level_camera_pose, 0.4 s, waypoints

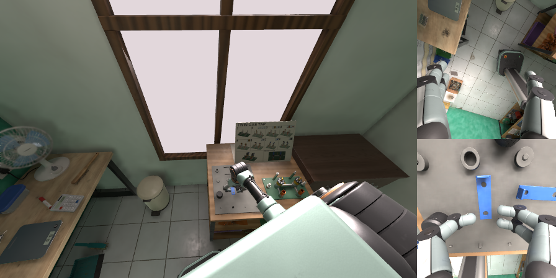R 156 837 367, 2 100 0, 100 -2 7, 31, tips 0 -25 130, 12 24 131, -12 23 131. L -553 341 26, 0 100 2, 90 -1 43, 126, tips 0 75 145, 12 -74 147, -12 -74 147. Base. Head -26 46. Camera 862, 0 72 70, 100 0 0
R539709342502600500600498507031t500500500i500500500m500500500 L362585257500600502590499543126t500500500i500500500m500500500 B500500500 E500500

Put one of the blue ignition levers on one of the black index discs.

R539714342502600500600498507031m500501500
